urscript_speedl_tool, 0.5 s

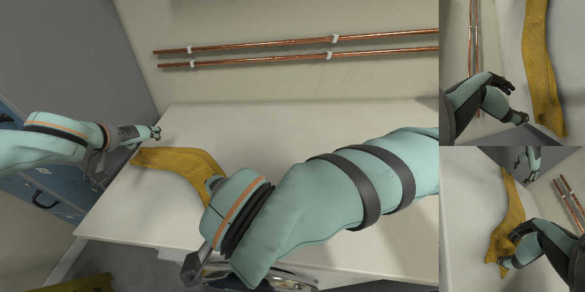R -18 311 153, 11 99 10, -44 -5 90, 43, tips 12 12 104, 18 67 105, 3 67 105. L -240 265 327, -31 76 57, -84 7 -54, 53, tips 13 -6 105, 18 -72 106, 3 -71 105. Base. Head 15 24. Camera 329, -6 67 74, 100 8 0

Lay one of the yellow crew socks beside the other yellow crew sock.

speedl(in_tool([0.001, 0.001, 0.006, 0.00, 0.00, 0.00]), a=5) # right
rq_move(117) # right
set_thumb([0.000, 0.000, 0.000]) # right
set_index([0.000, 0.000, 0.000]) # right
set_middle([0.000, 0.000, 0.000]) # right
speedl(in_tool([-0.053, -0.046, -0.052, 0.01, -0.01, 0.00]), a=5) # left
rq_move(89) # left
set_thumb([0.000, 0.000, 0.000]) # left
set_index([0.000, 0.000, 0.000]) # left
set_middle([0.000, 0.000, 0.000]) # left
set_base([0.000, 0.000, 0.000])
set_head([0.00, 0.00])
